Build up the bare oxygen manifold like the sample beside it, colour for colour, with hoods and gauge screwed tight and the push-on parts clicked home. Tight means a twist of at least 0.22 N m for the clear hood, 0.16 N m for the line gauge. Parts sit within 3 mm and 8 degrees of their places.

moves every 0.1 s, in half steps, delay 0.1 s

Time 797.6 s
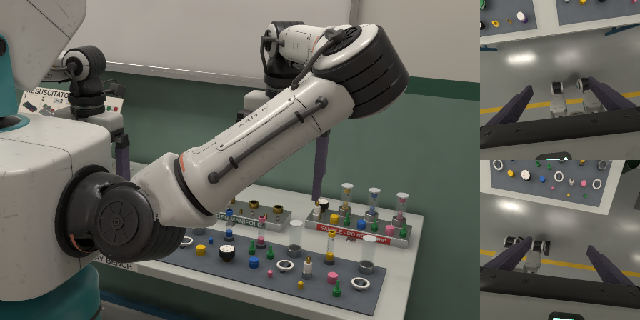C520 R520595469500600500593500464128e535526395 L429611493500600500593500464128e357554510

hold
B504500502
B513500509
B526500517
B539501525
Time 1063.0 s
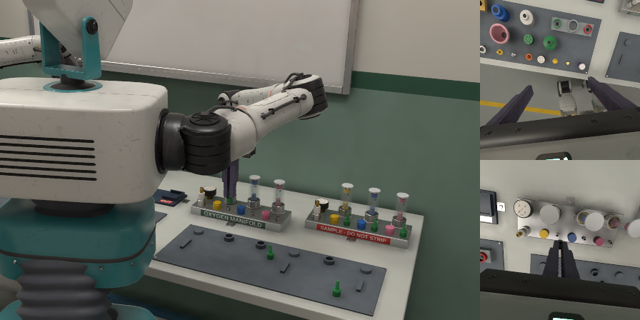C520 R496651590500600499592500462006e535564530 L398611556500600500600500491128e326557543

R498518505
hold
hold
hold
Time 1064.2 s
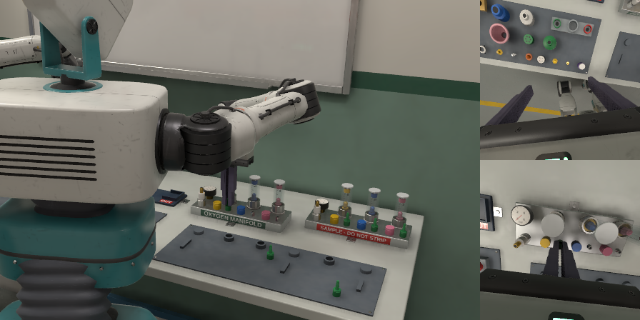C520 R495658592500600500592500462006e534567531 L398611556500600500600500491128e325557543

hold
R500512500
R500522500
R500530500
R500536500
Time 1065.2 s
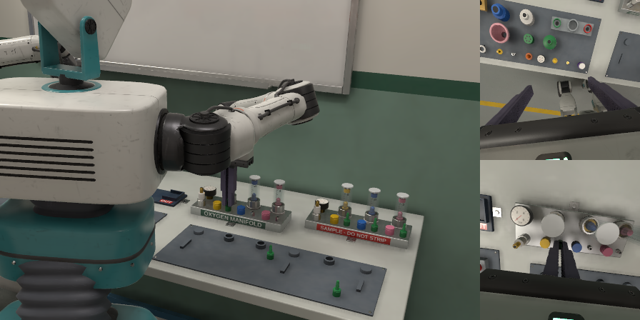C520 R495659592501600500592500462006e533568532 L398611555500600501600500491128e325557543

R500500500
R500494500
hold
hold
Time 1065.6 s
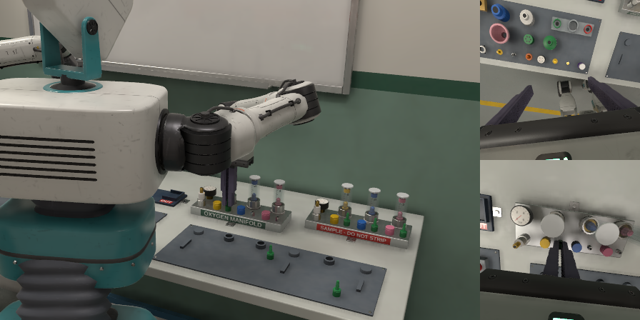C520 R495659592500600500593500462006e534568531 L398611556500600500600500491128e325557543

R500494500500500500510
hold
hold
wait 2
R499500498
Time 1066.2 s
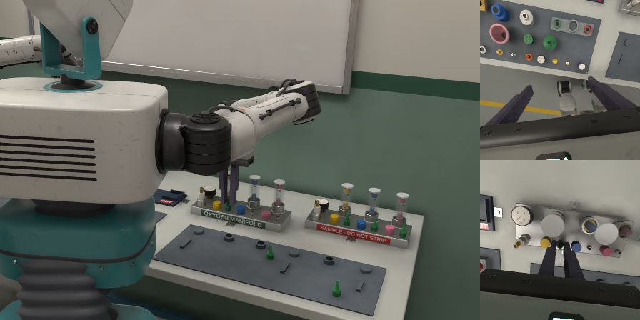C520 R495658592500600500593500462016e534568531 L398611556500600500600500491128e326557543

hold
hold
hold
R501476497
R504452494500500500513
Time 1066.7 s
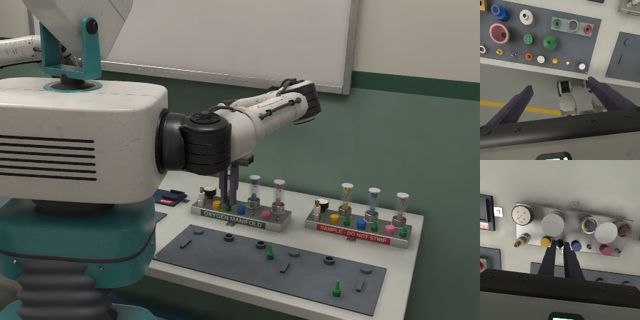C520 R495657591500600500593500462016e534567531 L398611556500600500600500491128e326557543

R511452477
R522470455e538476463
R536488433e552482447
R543498416e564492430
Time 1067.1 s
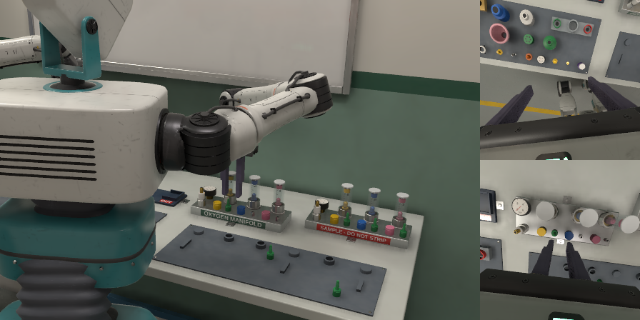C520 R500648582500600500592500462029e543562523 L398611556500600500600500491128e325557543

R548504407e564498421
R547504405
R547506405
R547504405
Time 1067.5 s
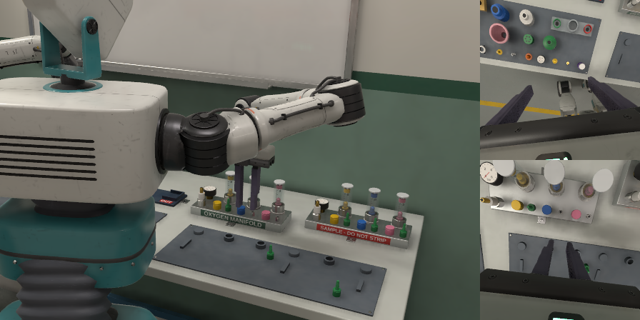C520 R509649564500600501592500462029e553562509 L398611556500600500600500491128e325557543

R549504404
R546506408
R540512420
R532520435
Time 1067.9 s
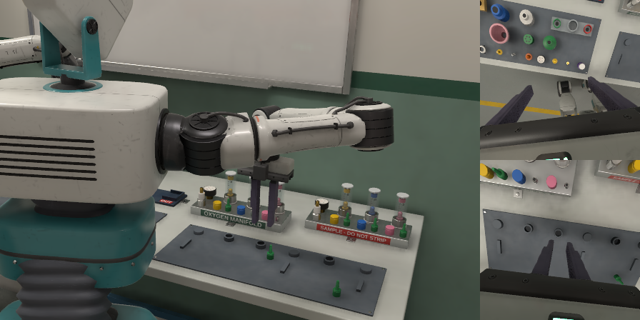C520 R519650544500600501592501462029e563567486 L398611556500600500600500491128e325557543

R522526458
R511528481
R504518494
R502506499
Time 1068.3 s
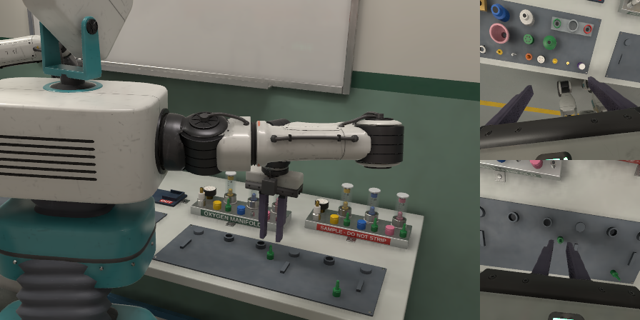C520 R523655536500600500593500462029e565572475 L398611556500600500600500491128e325557543

hold
hold
R498516501
R498532501
R500536500
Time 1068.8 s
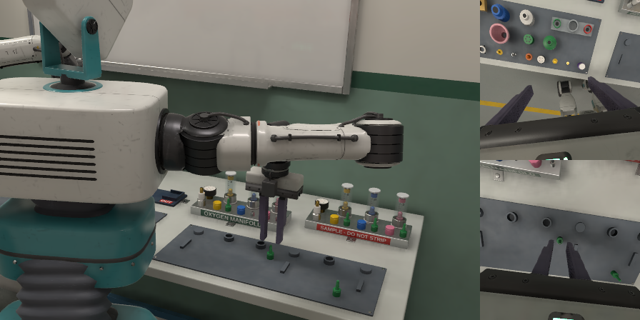C520 R523657536500600500592500462029e565572476 L398611556500600500600500491128e326557543

R500532500
R500520500
R500508500
R500502500
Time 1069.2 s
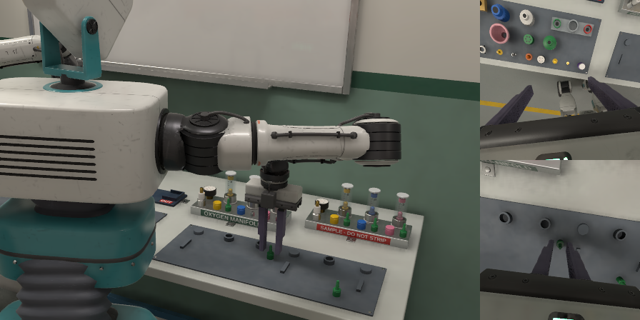C520 R523664536500600500592500462029e564572478 L398611556500600500600500491128e326557543

hold
R500500500500500500471
hold
hold
hold
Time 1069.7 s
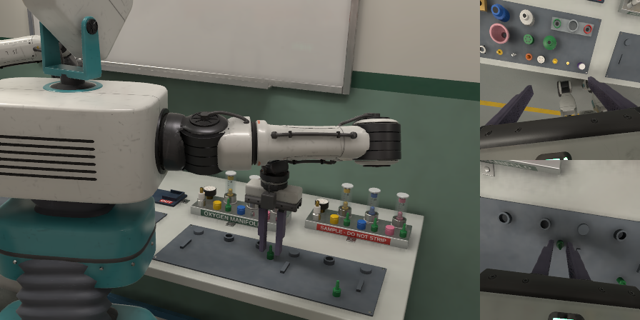C520 R523664536500600500592500462018e564572478 L398611556500600500600500491128e326557543

hold
hold
hold
hold
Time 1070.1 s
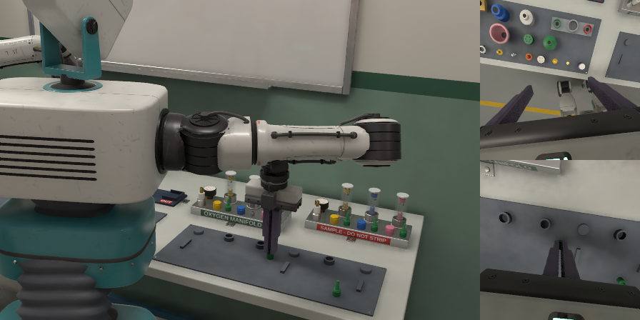C520 R523664536500600500592500462006e564572478 L398611556500600500600500491128e326557543

R498480510
R495462522
R490462547
R486470570
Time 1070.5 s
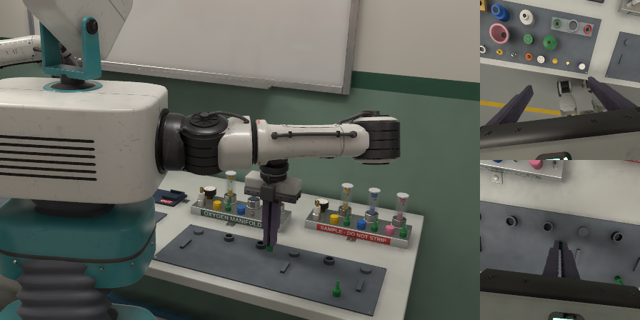C520 R522659539500600500592500462006e564572479 L398611556500600500600500491128e326557543

R482476585
R479480593
R480480595
R479480593
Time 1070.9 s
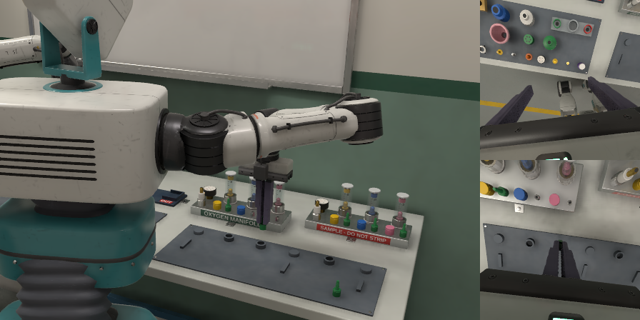C520 R518653559500600499593500462006e560567496 L398611556500600500600500491128e326557543

R479482593e461484571
R482486589e458488568
R485496574e462494554
R488510553
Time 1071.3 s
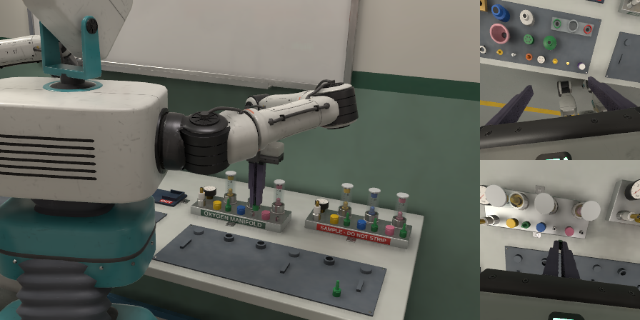C520 R514650580500600499593500462006e549564516 L398611556500600500600500491128e326557543

R494520532
R497522517
R500516504
hold
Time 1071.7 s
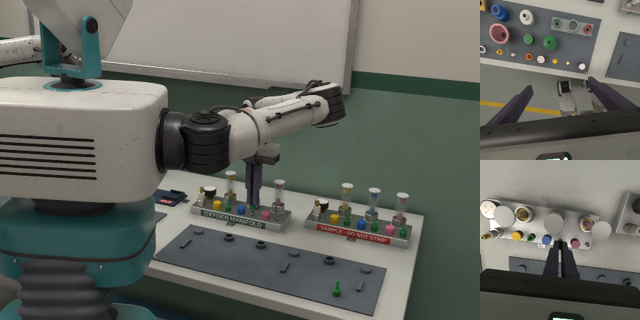C520 R513654585500600499593500462006e546566520 L398611556500600500600500491128e325557543

hold
hold
R500502500
R500506500
R500512500
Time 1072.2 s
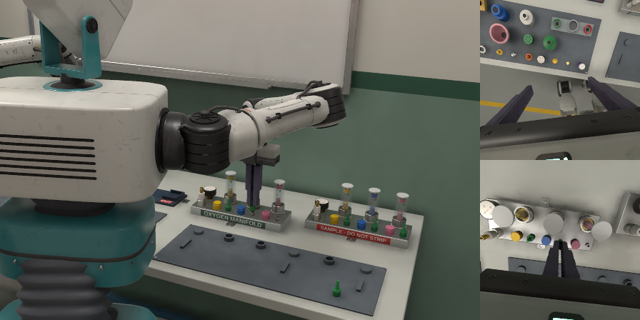C520 R513654584500600500593500462006e546566520 L398611556500600500600500491128e325557543

R500516500
R500516500
R500516500
hold
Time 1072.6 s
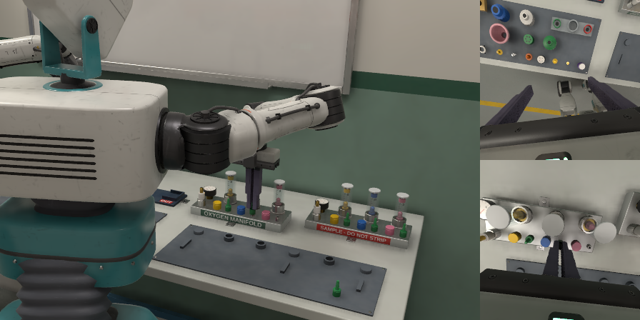C520 R513658585500600500592500462006e545568521 L398611556500600500600500491128e325557543

hold
R500502500
hold
R500504500
R500512500
R500522500
